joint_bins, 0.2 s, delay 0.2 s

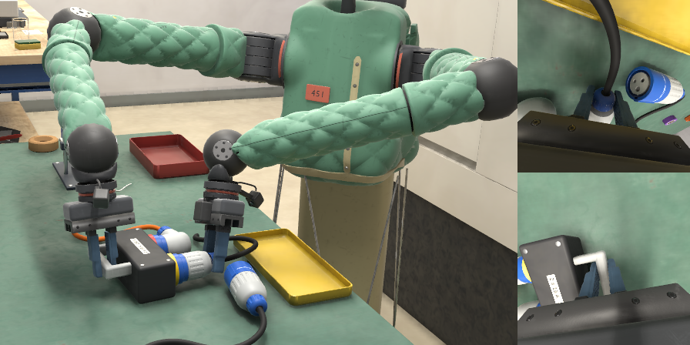R joints 105 35 -117 77 -71 61 -11, 980 -221 51, 18 18 -97, 73 -68 0, 16. L joints 101 18 -109 95 -106 71 -144, 854 -68 29, 41 4 -91, 65 69 32, 32. Torso joints 572. Camera 2065 371 651, -91 -27 -32, -30 95 4

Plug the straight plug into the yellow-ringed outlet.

129 128 127 127 127 128 129 0 128 128 127 129 129 129 129 52 128
